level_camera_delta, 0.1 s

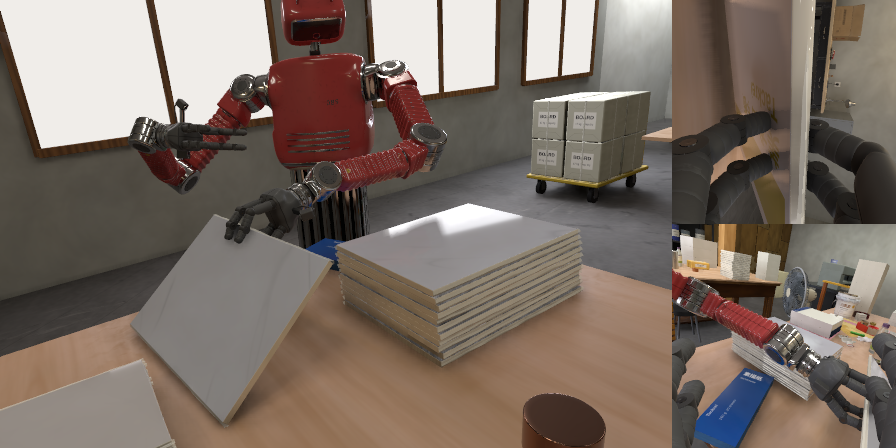R -277 120 1087, 93 7 -36, -34 -21 -92, 126, tips 18 -74 147, 18 74 147, -18 74 147, -18 -74 147. L -220 288 832, -71 28 -64, -21 -96 -18, 7, tips 19 7 145, 18 -16 146, -18 -15 146, -18 7 146. Camera 455, -3 31 95, 100 9 0

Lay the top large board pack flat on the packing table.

R500500501500500500500 L509519507501500498493t500475484i500541475m500539475r500463472
